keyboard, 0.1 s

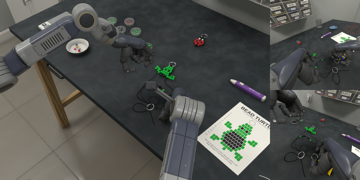R 71 703 540, -36 91 21, 50 0 86, 20, tips 16 22 106, 17 71 108, 6 44 71, -10 42 62, -21 39 57. L -6 621 634, 22 90 -37, -86 0 -50, 17, tips 17 -24 106, 17 -70 108, 6 -44 74, -10 -40 66, -21 -39 59. Camera 711, -3 75 66, 100 4 0

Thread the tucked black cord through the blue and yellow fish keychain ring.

R> d1 r9 s1 x1 middle 0 0 1 ring 0 0 1 L> a1 r1 w1
